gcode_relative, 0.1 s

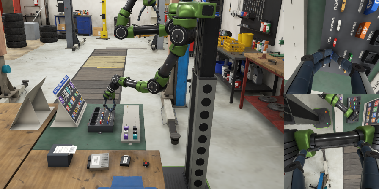R 256 -223 1500, 0 0 -100, 100 0 0, 126, tips 0 -75 146, 12 74 147, -12 74 147. L 536 -97 846, -4 -1 -100, 99 11 -4, 0, tips 0 8 143, 12 -7 145, -12 -8 145. Base. Camera 358 1816 1647, -3 -94 -33, -100 2 2

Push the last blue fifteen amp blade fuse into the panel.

T1 G91 G1 X0.4 Y-0.1 Z-0.1
T2 G91 G1 X0.8 Y-0.1 Z3.8
